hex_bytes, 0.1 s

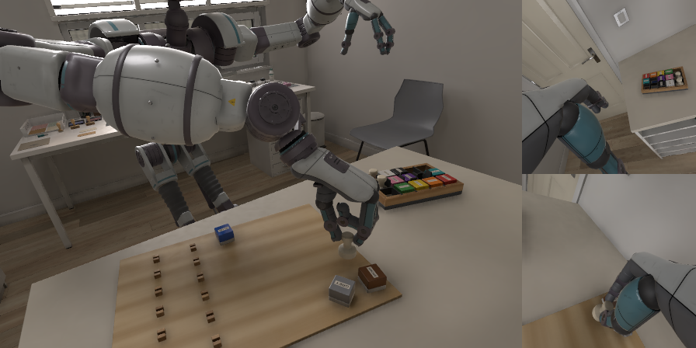R 121 344 422, 3 100 -2, 86 -3 -50, 6, tips 21 39 153, 24 76 155, 9 55 84. L 332 102 1062, 0 100 0, -70 0 71, 119, tips 22 14 152, 30 -130 154, 6 -130 154. Camera 425, -4 44 89, 100 10 0

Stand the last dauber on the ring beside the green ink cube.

8F28237897FC80081EFFF800800800800800800800800800800801800800800800000800800800800800800800800800
